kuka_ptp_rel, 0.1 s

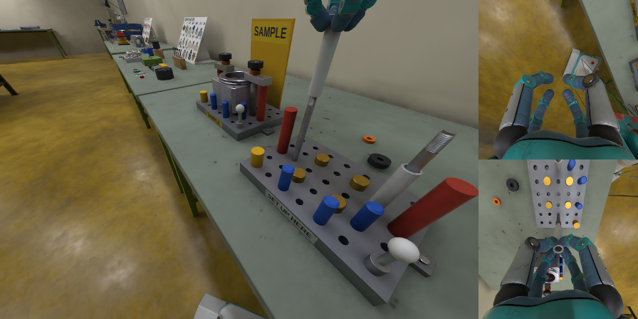R joints 99 28 -70 95 100 -94 -9, 393 -2 1036, 0 -1 -100, -13 99 -1, 10, tips 0 -11 123, 11 0 123, 0 12 123, -12 0 123. L joints 67 111 -46 120 -64 97 4, 313 444 1109, 1 0 -100, 88 -47 0, 24, tips 0 19 123, 19 0 123, 0 -19 123, -19 0 124. Torso joints 433. Base. Camera 157 26 1034, 71 23 -66, 31 -95 0

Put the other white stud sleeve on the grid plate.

R: PTP_REL {A1 -0.38, A2 -0.09, A3 -0.25, A4 0.09, A5 -0.41, A6 0.29, A7 -0.01}
R: GRIP(0.0)
L: GRIP(24.7)
